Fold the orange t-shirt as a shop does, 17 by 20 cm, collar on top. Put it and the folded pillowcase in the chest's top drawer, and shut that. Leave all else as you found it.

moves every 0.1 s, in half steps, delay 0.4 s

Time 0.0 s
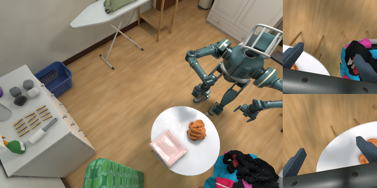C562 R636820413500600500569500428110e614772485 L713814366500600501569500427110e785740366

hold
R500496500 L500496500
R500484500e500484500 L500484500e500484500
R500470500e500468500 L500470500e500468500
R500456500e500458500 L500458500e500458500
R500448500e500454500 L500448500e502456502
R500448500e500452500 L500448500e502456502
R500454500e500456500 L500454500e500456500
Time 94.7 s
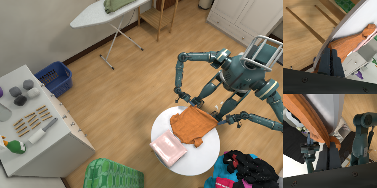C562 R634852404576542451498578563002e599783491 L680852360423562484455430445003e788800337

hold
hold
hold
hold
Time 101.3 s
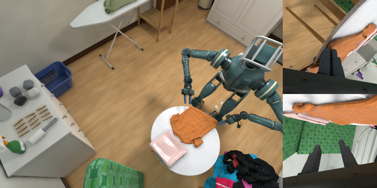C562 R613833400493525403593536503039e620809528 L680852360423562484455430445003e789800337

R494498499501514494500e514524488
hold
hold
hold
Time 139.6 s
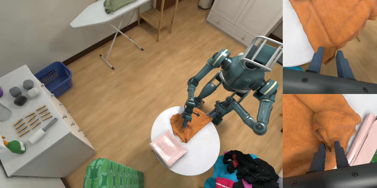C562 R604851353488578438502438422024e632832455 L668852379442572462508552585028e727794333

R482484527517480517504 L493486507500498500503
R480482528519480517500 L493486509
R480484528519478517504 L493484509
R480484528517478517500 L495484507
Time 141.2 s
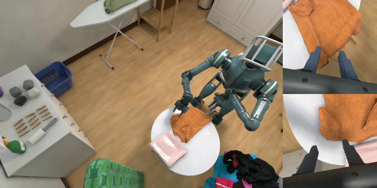C562 R586838377474592471566495425053e614815462 L662839391442572462508552585038e712790340

L500500500
R500502498500500498497
R498512498
R493524497500500500490
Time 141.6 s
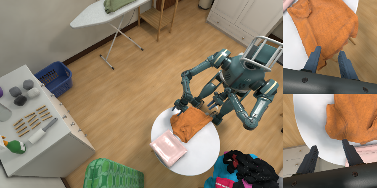C562 R584838378473593474569500428053e613813462 L661838393442572462508552585038e710790341

R489542498
R487554496500502500495
R487560496
R491556495
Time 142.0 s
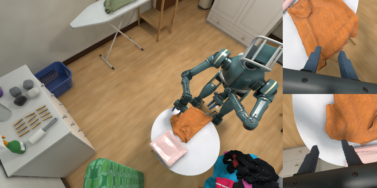C562 R584838378473593474569500428050e613814462 L661838393442572462508552585038e710790341

R495548497
R496534499
R498518500
hold
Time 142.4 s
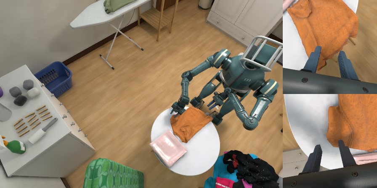C562 R582849377473593474568500427037e615817462 L661838393442572462508552585038e710790341

hold
hold
R502502498500500500483
R502502498500500500463
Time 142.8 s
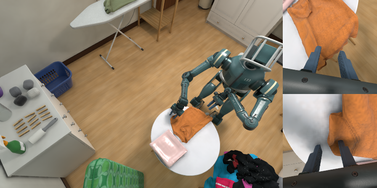C562 R581856377473593474568500427037e616819462 L661838393442572462508552585038e710790341

R504502497
R502500498
hold
hold
hold
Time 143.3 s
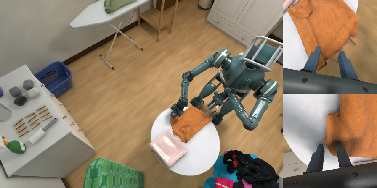C562 R581856376473593474568500427022e616819462 L661838393442572462508552585038e710790341

hold
hold
hold
hold
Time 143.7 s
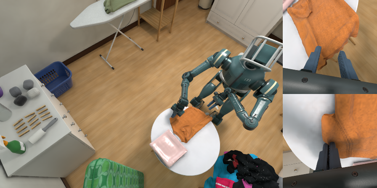C562 R581856376473593474568500427002e616819462 L661838393442572462508552585038e710790341

R500502500
R502500498
R504494497502500502500
R505486493
R507476491505500503500
R508472489505500505500
R510472486507500507500
R512474486507500507500
R514476484510500509500
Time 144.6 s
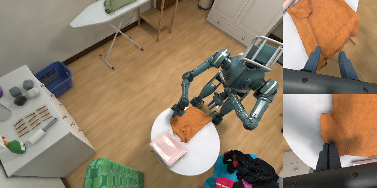C562 R582854375472593475568501427002e616819461 L661838393442572462508552585038e710790341

R513478482510500511500
R515480481512500510500
R515482481512500510500
R517488479510500509500
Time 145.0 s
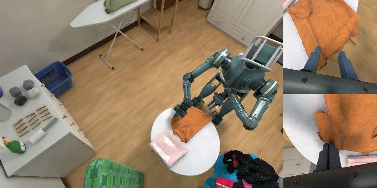C562 R585848372468592480568508427002e617816456 L661838392442572462508552585038e710790341

R517492477510500509500
R518492477510500511500e513478466
R517492479510500511500
R514494484507500507500
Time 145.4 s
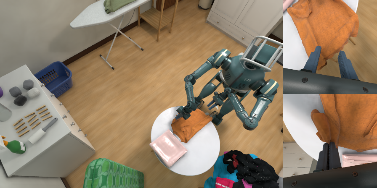C562 R588844368461591487567519429002e618812449 L661838393442572462508552585038e710790341

R508496489505500503500
hold
hold
hold
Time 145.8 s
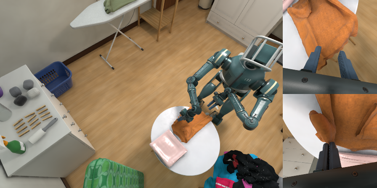C562 R591843364455589494566529430002e621808442 L661838393442572462508552585038e710790341

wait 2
R500500500502500502500
hold
R502500498
R505502493501500504500
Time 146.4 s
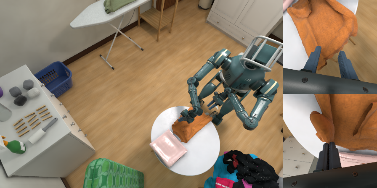C562 R592842363454589495565530431002e622807440 L661838393442572462508552585038e710790341

R510504486503498508500
R513506482506498509500
R515506479506498511500
R517506477504498513500
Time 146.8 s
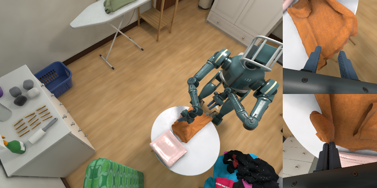C562 R592842363453588496565531431002e623807439 L661838393442572462508552585038e710790341

R518508477504498513500
R517512477506498511500
R515514477506498509500
R515514479506498509500
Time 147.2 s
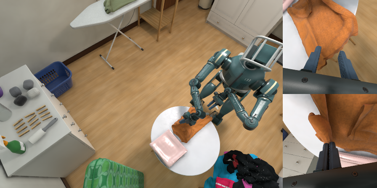C562 R595844359447585498563538433002e626806435 L661838392442572462508552585038e710790341

R513514482504498510500
R512512484503498506500
R507508491503498504500
R503502495
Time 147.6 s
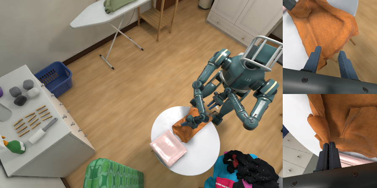C562 R598846354440580500561546435002e632805430 L661838392442572462508552585038e710790341

hold
hold
hold
hold
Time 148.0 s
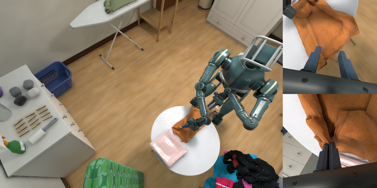C562 R600848351437577501560550437002e637804426 L661838393442572462508552585038e710790341

hold
R506506499
R510512498
R513514496
R512512496
R508508499
hold
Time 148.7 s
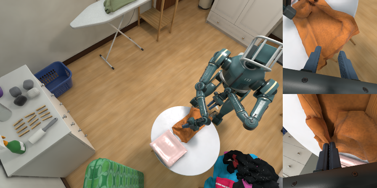C562 R601849351437577501560550437002e637805426 L661838393442572462508552585038e710790341

hold
hold
hold
R500500500500500500520
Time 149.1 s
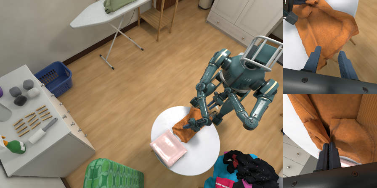C562 R603851350437577501560550437002e639806425 L661838392442572462508552585038e710790341

hold
hold
hold
hold
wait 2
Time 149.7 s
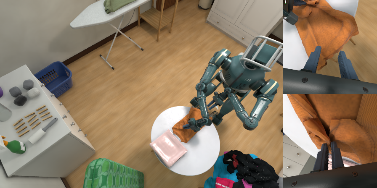C562 R603851350437577501560550437013e639806425 L661838393442572462508552585038e710790341

hold
R504488499500500500503
R508476499500500500506
R510468498
R510472498
R506482499
hold
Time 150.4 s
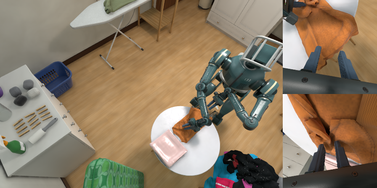C562 R603850350437577501560550437023e639806425 L661838393442572462508552585038e710790341

hold
hold
R499490506495498497503
R498478514489496492510
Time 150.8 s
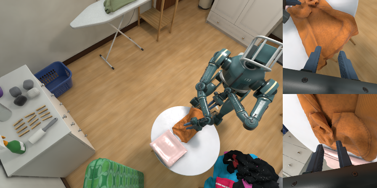C562 R605845350437577501560550437028e638804425 L661838393442572462508552585038e710790341

R496462523481492485500
R495454529479490481513
R498464539476490480500e441522570
R504482548476490480516
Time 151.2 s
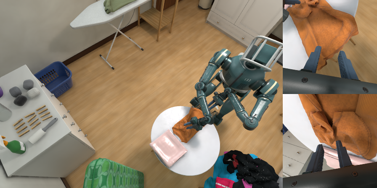C562 R605843351438578499561547437028e637804426 L661838392442572462508552585038e710790341

R507492556477490482500
R509496557477490482504
R509496557474488480500
R509496557476488480503
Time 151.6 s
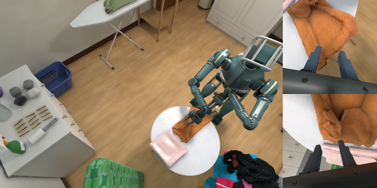C562 R605836358450584481571528435041e625809438 L661838393442572462508552585038e710790341

R509496557476490480500
R509496557476490480503
R510496559476488480500
R511498557477488482500
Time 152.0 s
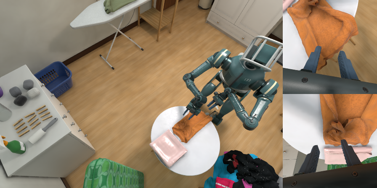C562 R607834370465585462579505438051e618817457 L661838392442572462508552585038e710790341

R513504555477488482500
R516512550476488480504
R522520547476488480500
R525526544476488480500
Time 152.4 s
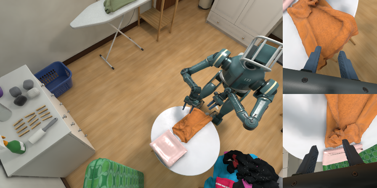C562 R609833383481581445582483446054e616824477 L661838393442572462508552585038e710790341

R527528542476488480500
R525528543476488480505
R525528544476488480500
R526528546476490480500
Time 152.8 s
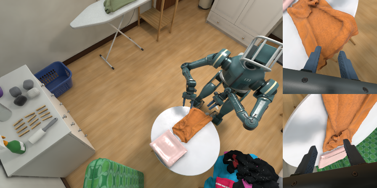C562 R613836393497572430582462458058e620828497 L661838393442572462508552585038e710790341

R525528544476490480500
R527528544476488480503
R529530540476488480500
R532536537477488482500
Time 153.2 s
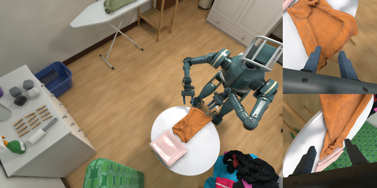C562 R618842403513557419578444473063e628829516 L661838393442572462508552585038e710790341

R541548528477490482500
R546558519477490482500
R540552512481490485500
R530538507486492490503
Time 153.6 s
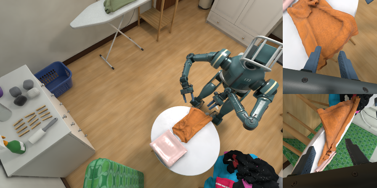C562 R624848412527539412570429490066e638829528 L661838393442572462508552585038e710790341

R517520503493496495500
R506508501
hold
hold
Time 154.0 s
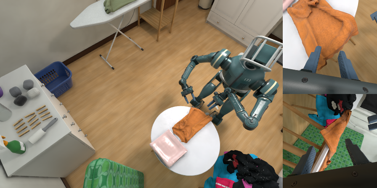C562 R631858415536523410562421504066e651836529 L661838392442572462508552585038e710790341

hold
hold
hold
L500502502504496499500
L502504502510490500500
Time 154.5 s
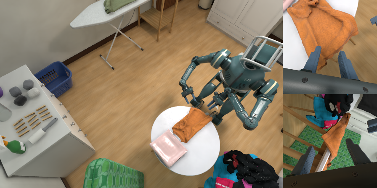C562 R633861416538520409560420508069e654838528 L661838393442572462508552585038e710790341

L503506504519484503500e508510497
L505508503529476503500
L505510505537468502500e521522491
L507514505543462503500e527530492
L507514507549454502500e529534493
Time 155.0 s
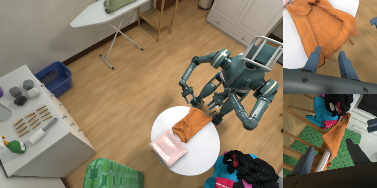C562 R633861416538520409560420508069e654838528 L661839393444574463504547588038e710791341

L509514507555446501500e534538495
L509512505559438501500e539542494
L511514504562430498500e545544493
L512512502564424496500e550544494
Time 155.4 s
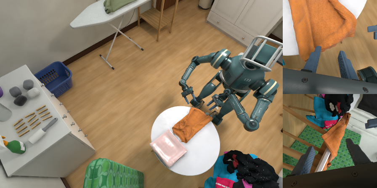C562 R633861416538520409560420508069e654838528 L662841394450582471479521596038e714796340

L512510500566418493500e556546495
L513508494567412491500e562546498
L515506490569408487500e567542499
L516504485568406485500
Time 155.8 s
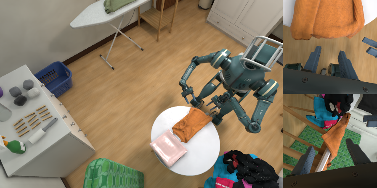C562 R633861416538520409560420508069e654838528 L664844395460590486442487581038e723805338

L515502481568404481500
L517500477565404477500
L516496471565406473500
L517494467562408472500e569522511
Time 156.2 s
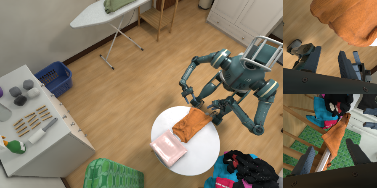C562 R633861416538520409560420508069e654838528 L667845394468594512406467507038e735814338

L518494463560410470500e569520513
L520494460558414470500e567514513
L520492458554420471500e565506512
L520490458550426472500e558502511
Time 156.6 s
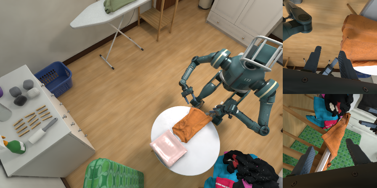C562 R633861416538520409560420508069e654838528 L670845389468588535424498435038e750820339

L520488458548432472500e553498512
L518488459544438475500e548496510
L516488461539444477500e544494509
L517490467535452480500e538494508
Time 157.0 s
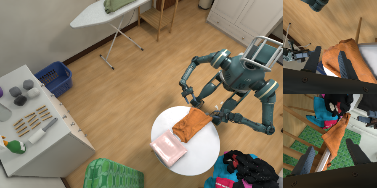C562 R633860416538520409560420508069e654838528 L675843380461579547479542412038e765823342

L514490471530460483500e532494507
L512492476524468486500e525494506
L509492480518476489500
L506496485513484492500
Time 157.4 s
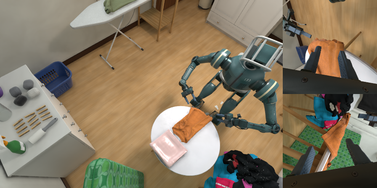C562 R633861416538520409560420508069e654838528 L678840372452571552525567430038e775822344

L503498493508490497500
hold
L502498500500500500500
hold
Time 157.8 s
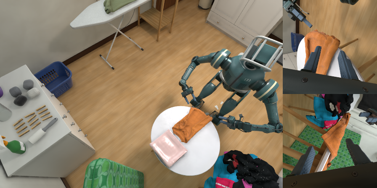C562 R633861416538520409560420508069e654838528 L681838367448567552545574450038e781821345

L500500500
R502500498500500500497
R502504489
R505508479
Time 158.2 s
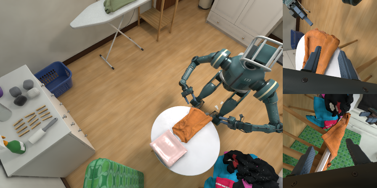C562 R633861416538520409560420508069e654838528 L681838366447567552548574453038e782821345

R509514466
R513518457500500500497
R515516453
R517512455
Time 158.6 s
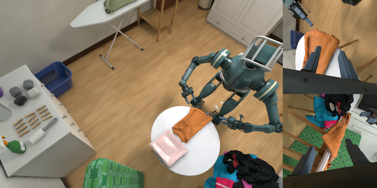C562 R634861414538520409560420508066e654838527 L681838366447567552548574453038e782821345

R516510463
R512506474
R506504487
hold
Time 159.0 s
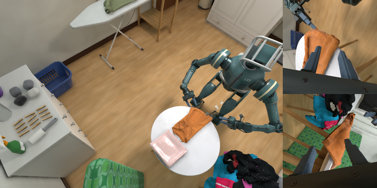C562 R637864405538519410560420508063e654842520 L681838366447567552548574453038e782821345

R500500500
hold
R500500500500500502460
R500500500500500502460
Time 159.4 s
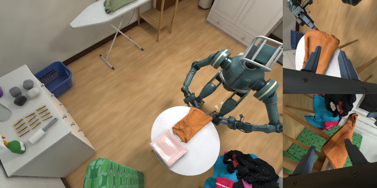C562 R639865401538520410560420508063e654844516 L681838366447567552547574453038e782821345

R500500500500500500460
R500500500500500500460
R500500500500500500460
R500500500500500500467
hold
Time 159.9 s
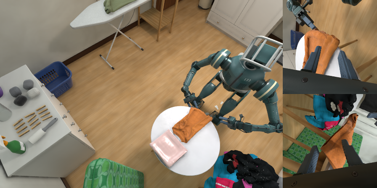C562 R639865400538520410561421508047e654844516 L681838366447567552547574453038e782821345

hold
hold
hold
hold
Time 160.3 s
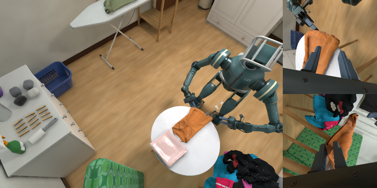C562 R639865400538520410561421508015e654844516 L681838366447567552547574453038e782821345

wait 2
R501494506507502503500
R502488512513504506500
R503480520520506511500
R504476524525508514500
R506472521525510516500
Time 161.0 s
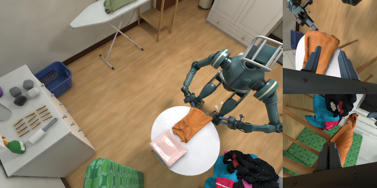C562 R639865400538520410560421508002e654844516 L681838366447567552547574453038e782821345

R506474513527510516500
R506476509527508516500
R501476508527510518500
R501476508527510518500
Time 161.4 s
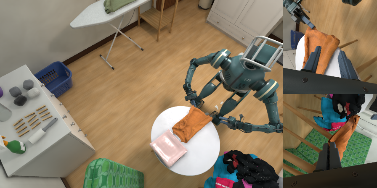C562 R639862404532535412566425494002e648838523 L681838366447567552547574453038e782821345

R503478506529510516500
R503480504529510516500
R504482501529512516500
R508486497527512516500
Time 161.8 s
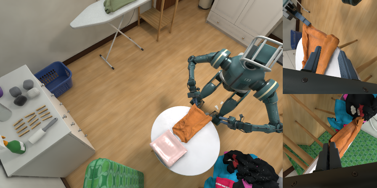C562 R641857407521555419574437476002e643834525 L681838366447567552547574453038e782821345

R509488492527510516500
R509488492529510516500
R509486492529510516500
R509486494529510516500
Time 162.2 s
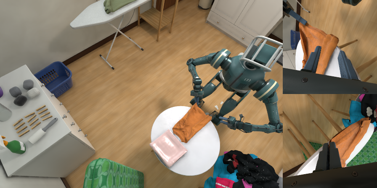C562 R642852408508572431578453459002e639837517 L681838366447567552548574453038e782821345

R509488494529510518500
R511492492529510518500
R513496490527508516500e476480413
R514500488527506514500e428434421
